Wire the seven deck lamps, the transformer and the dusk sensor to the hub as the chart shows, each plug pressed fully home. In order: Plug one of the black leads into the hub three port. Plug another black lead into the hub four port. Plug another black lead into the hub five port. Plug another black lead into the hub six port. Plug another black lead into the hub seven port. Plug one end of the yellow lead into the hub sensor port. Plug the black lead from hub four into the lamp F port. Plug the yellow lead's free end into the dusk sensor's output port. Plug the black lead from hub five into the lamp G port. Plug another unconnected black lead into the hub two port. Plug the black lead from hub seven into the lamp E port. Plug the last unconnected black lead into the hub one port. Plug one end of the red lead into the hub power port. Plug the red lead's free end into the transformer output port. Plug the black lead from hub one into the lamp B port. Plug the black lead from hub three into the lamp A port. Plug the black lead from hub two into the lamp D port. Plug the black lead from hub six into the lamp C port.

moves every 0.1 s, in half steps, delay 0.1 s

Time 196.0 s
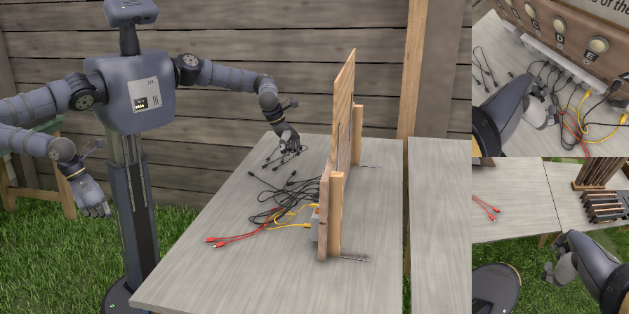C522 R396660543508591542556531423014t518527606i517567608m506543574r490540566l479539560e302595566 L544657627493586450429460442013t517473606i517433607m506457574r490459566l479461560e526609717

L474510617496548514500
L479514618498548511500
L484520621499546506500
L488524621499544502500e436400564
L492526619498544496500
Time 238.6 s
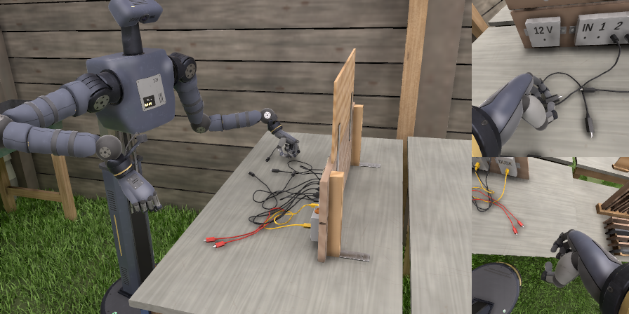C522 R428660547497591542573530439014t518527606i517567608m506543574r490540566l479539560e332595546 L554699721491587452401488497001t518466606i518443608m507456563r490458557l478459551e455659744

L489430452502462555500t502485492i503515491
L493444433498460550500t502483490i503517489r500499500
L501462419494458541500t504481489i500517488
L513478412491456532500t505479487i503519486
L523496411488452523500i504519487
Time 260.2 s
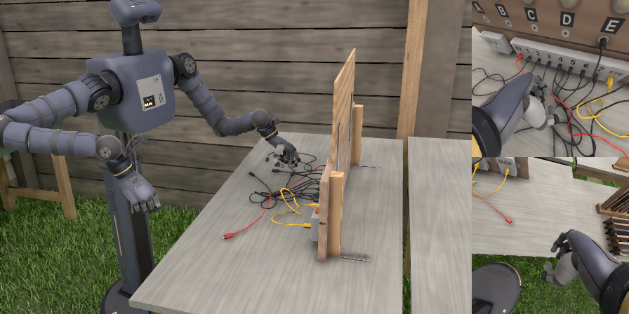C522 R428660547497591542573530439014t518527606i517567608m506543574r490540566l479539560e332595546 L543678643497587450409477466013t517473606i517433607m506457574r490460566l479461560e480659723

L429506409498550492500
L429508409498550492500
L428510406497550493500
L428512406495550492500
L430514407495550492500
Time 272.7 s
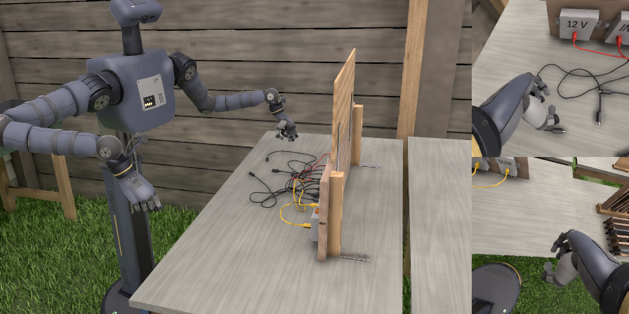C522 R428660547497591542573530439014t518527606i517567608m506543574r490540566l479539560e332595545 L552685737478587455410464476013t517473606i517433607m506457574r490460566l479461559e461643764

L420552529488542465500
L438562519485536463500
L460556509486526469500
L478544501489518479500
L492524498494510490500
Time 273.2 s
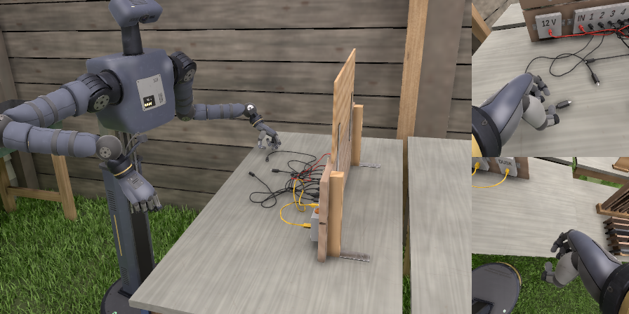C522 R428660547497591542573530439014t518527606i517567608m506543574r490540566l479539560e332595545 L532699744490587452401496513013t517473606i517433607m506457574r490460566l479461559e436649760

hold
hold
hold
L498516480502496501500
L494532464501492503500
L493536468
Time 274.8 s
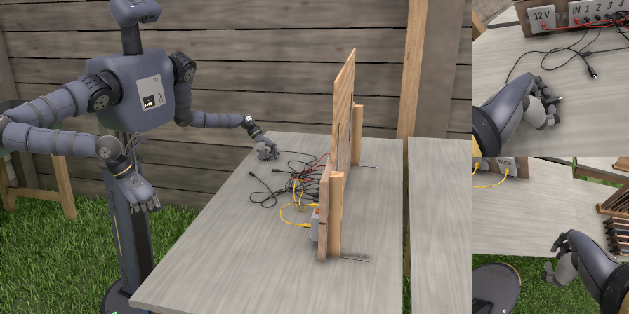C522 R428660547498591542573530439014t518527606i517567608m506543574r490540566l479539560e332595546 L531709738493587451401499512012t518473606i518434607m506457574r490460566l479461559e434654754

Li500505501
Li500505501
Lt499498500
Lt499503500i500504500
Lt500497498i501504498
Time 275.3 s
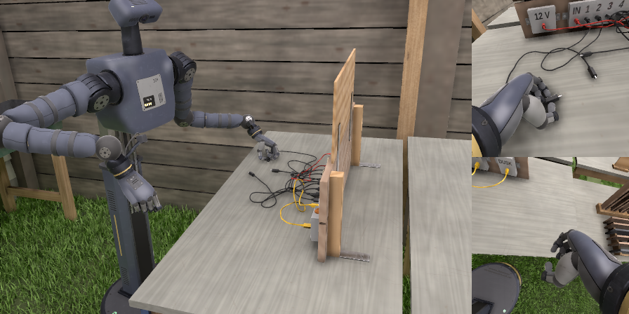C522 R428660547498591542573530439014t518527606i517567608m506543574r490540566l479539560e332595546 L531709738494587451401499512005t518468606i518439607m506457574r490460566l479461559e434654753

Lt501489494i502511494m500500498r500500498l500499498
Lt502481490i504517490m500500497r500500497l501500497
Lt502480490i504518490m500500497
Lm500500497r500500497l501499498
Lt502481490m500500497r500500497l501500498
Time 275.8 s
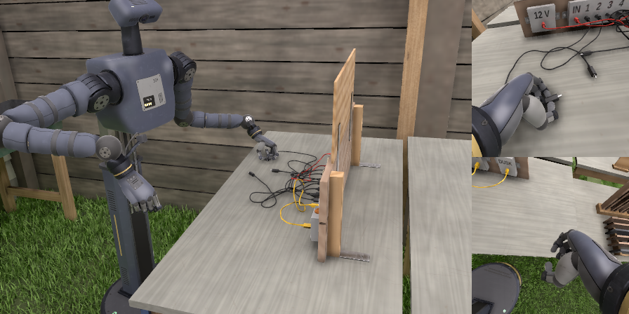C522 R428660547498591542573530439014t518527606i517567608m506543574r490540566l479539560e332595546 L531709738493587451401499512001t518466605i519443605m506457571r490460563l479461557e434654753

Lm500500497l500500498
Lt502481489m500500497r500500497l500500498
hold
L500502500m500500497r500499497l500499498
L500494500
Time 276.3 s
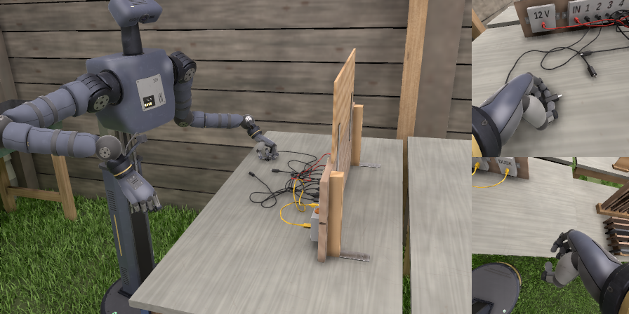C522 R428660547498591542573530439014t518527606i517567608m506543574r490540566l479539560e332595546 L531709738493587451401499512001t519465605i519442606m507457567r490460559l479460554e434654754

L501482498
L503468499500498500500t501485491i503515492m500499498r499499498l500499498
L505448496502490501500t501489494i502511495m500499498
L509432489502480504500t500492496i501508497
L521422473501466505500m500499499r500499499l500499499e490504494
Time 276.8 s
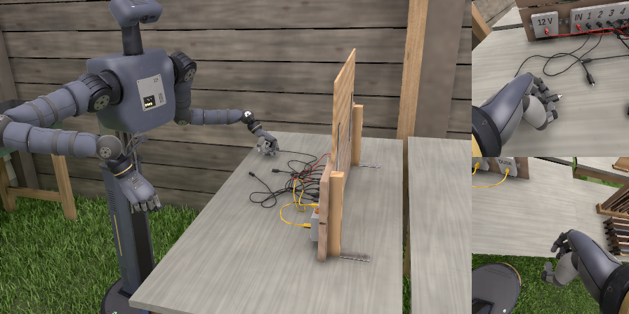C522 R428660547497591542573530439014t518527606i517567608m506543574r490540566l479539560e332595546 L532700737495587452400497506002t518466606i519442607m507456563r490458556l478459551e432653755

L533420459501456505500t501490494i502510495r500498499e504518477
L547426444503450507500t502487493i503512493e529532459
L558436434503448507500t502485491i503514492
L567448430500448507500t502483490i501515491
L571456428500446507500t504481488i498516490
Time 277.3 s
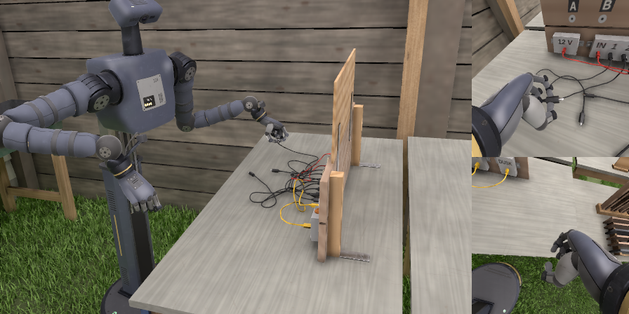C522 R428660547497591542573530439014t518527606i517567608m506543574r490540566l479539560e332595546 L544681723510588454407492464002t516466606i522443606m507455562r490457555l478458550e437658748

L573464425500446507500i502517489
L575468424500446507500t505481488
L577474425499448506500t505481489
L579478426499448506500
L582484428499450506500
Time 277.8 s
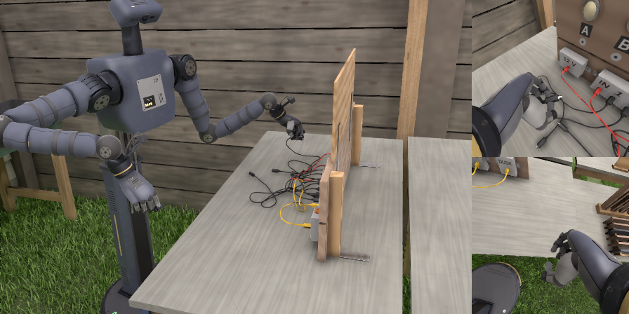C522 R428660547497591542573530439014t518527606i517567608m506543574r490540566l479539560e332595546 L565672704525589462437485424002t518465605i519442607m507455562r490457555l478458550e465665723

L584486429498452503500
L582490437498464503500
L577494445499476502500
L561498464500488500500e553460466
L541502478500496500500
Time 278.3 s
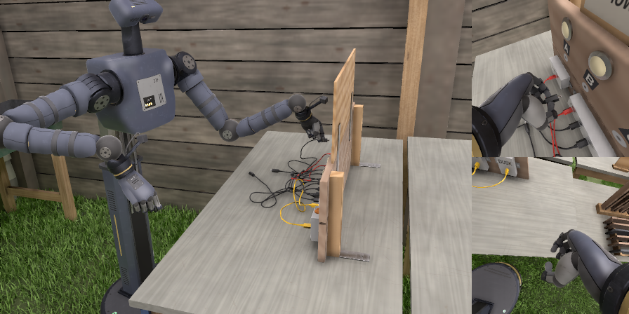C522 R428660547497591542573530439014t518527606i517567608m506543574r490540566l479539560e332595546 L586670688533589470465482408002t518465606i519442607m507455562r490457555l478458550e489655698

L520502491
Lt503483490i504516490
Lt502487493i502512493
Lt502492496i502508496m500499499r500500499
hold
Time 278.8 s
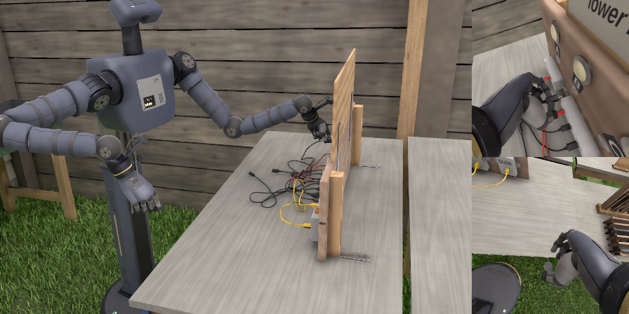C522 R428660547497591542573530439014t518527606i517567608m506543574r490540566l479539560e332595546 L591670685534589471467482407002t518465606i523443607m507455562r490457555l478458550e493651696

Li496508495
Lm500501501r500500501
hold
Li501508496
hold
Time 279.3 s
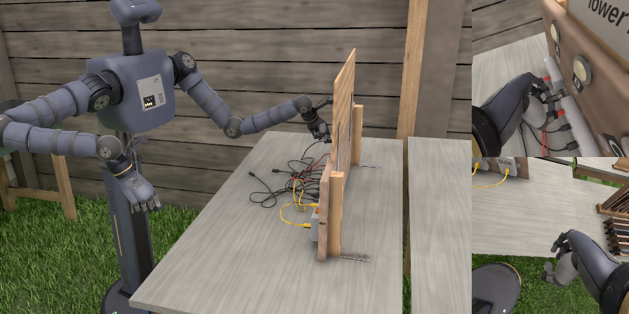C522 R428660547497591542573530439014t518527606i517567608m506543574r490540566l479539560e332595546 L591670685534589471467482407002t519466606i519442607m507455562r490457556l478458550e493651696

L502500501
L513500498502498504500
L523498493503496507500
L527496490
L527498490
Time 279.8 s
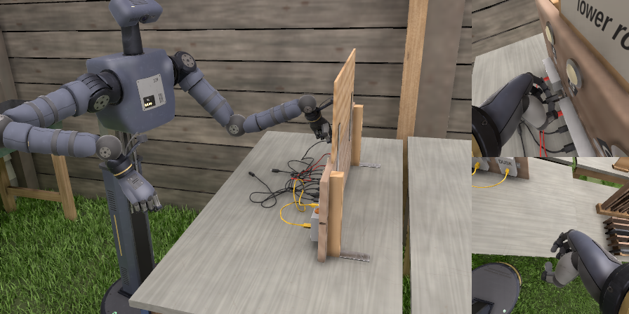C522 R428660547497591542573530439014t518527606i517567608m506543574r490540566l479539560e332595546 L594670685532591472469482407002t519466606i520442607m507455562r490457556l478458550e496648694

L520498493
L515500495
L510500494
L509500496
L510498494
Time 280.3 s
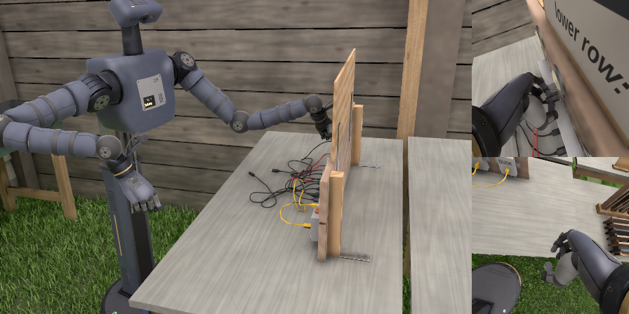C522 R428660547497591542573530439014t518527606i517567608m506543574r490540566l479539560e332595546 L599670683531591473469483406002t519466606i520442607m507455562r490457556l478458550e500644692

L512498491t502489495i500510495
L515498490t503487493i501512493
L518500490500500500500t503485492i502513492
L518500490t504483490i503515491
L518500490t504482490i504517490
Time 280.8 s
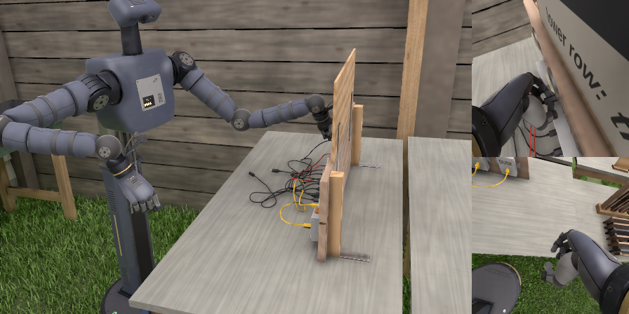C522 R428660548498591542574530439014t518527606i517567608m506543574r490540566l479539560e332595546 L601670682532591473470483406002t518465605i519442607m507455562r490457556l478458550e502642691

Lt504482490i504518488
L511496493
hold
hold
hold
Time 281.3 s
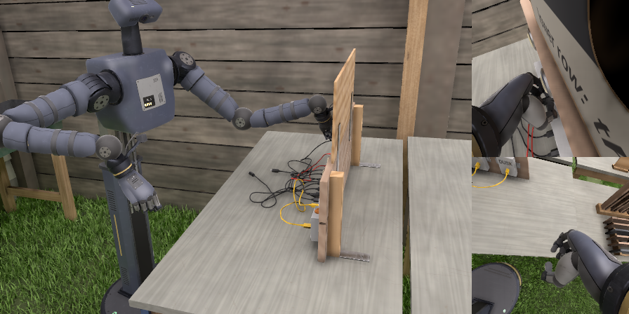C522 R428660547498591542573530439014t518527606i517567608m506543574r490540566l479539560e332595546 L603670681531591473470482406001t518464605i518442607m507455562r490457556l478458550e503640691

hold
L503498499t502491496i502510495
L500500500t500500499i500501500
L500500500t500501500i500499500
Lt500503501i500498500
Lt500504501i500497499
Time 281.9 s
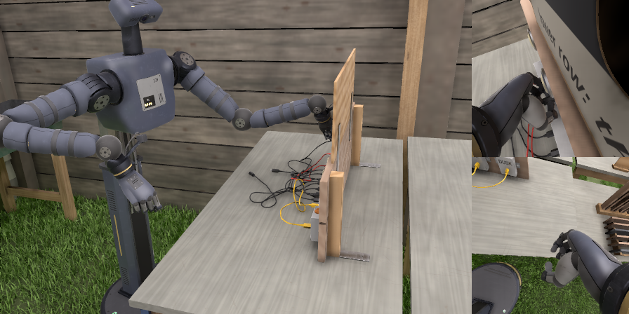C522 R428660547498591542573530439014t518527606i517567608m506543574r490540566l479539560e332595546 L603670681532591473469483406003t518465605i518440608m507455562r490457556l478458550e503641691

L499500502t500507502i499494500m500501503r500501502l500501501
L497494505i499493500m500501507r500500504l501502505
L490486508t499504500i499495500m500501509r500501504l500502504
L484472511500504500500i500498500m500501507r500502507l501502506
L476462513499512502500m500500505r500502505l500500503
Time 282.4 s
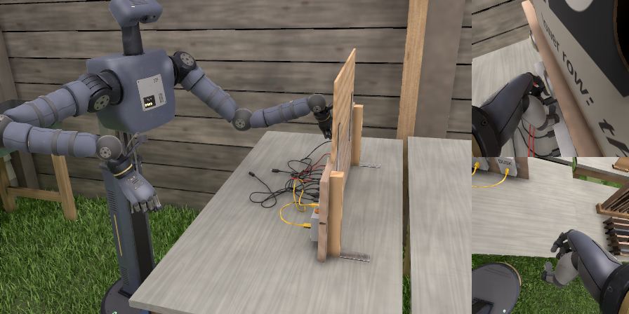C522 R428660547497591542573530439014t518527606i517567608m506543574r490540566l479539560e332595546 L602669682532591473469483406013t518472607i517434607m507456567r490457559l478459553e502642691

L461458514499526502500r500500503l500500503
L447462515498538503500r500500502l500500502
L434472514498548503500m500500501l501501502
L423482512497556505500l501500501e459540557
L416492508499560506500r500501501l501500501e457538561
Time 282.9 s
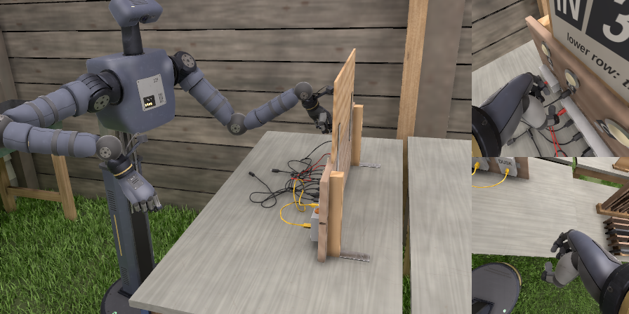C522 R428660547497591542573530439014t518527606i517567608m506543574r490540566l479539560e332595546 L589659685521591464445481418014t517473606i517433607m507457574r490459565l478461558e496649699

L415494505499560506500l500500501e458532554
L415498503499558506500
L416498501500558507500
L415500498500558507500
L414502496500558507500
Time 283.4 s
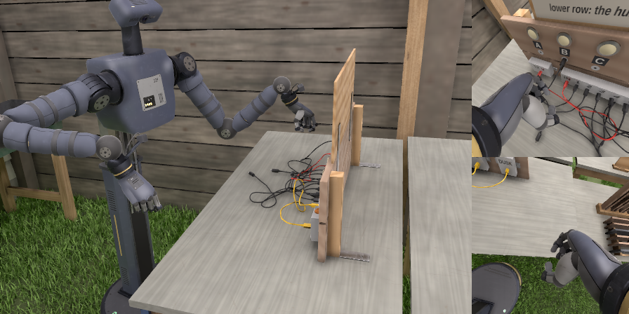C522 R428660547497591542573530439014t518527606i517567608m506543574r490540566l479539560e332595546 L565657686496591459412477459014t517473606i517433607m507457574r490460566l479461560e485658713

L415502494501558505500e470510543
L417502495501560505500e474500568
L415506494501560505500e480486593
L416508492501558505500e482474601
L419508491503556507500e486468594
